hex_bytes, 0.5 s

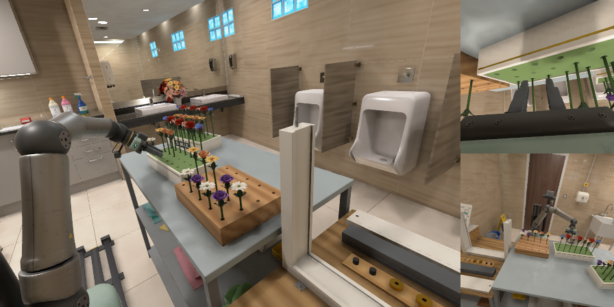R -340 310 902, 72 65 25, -31 -1 95, 28. Base. Camera 566, -4 35 93, 99 10 0

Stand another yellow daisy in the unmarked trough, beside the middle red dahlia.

62F28EA13A418269F6BFC800800800
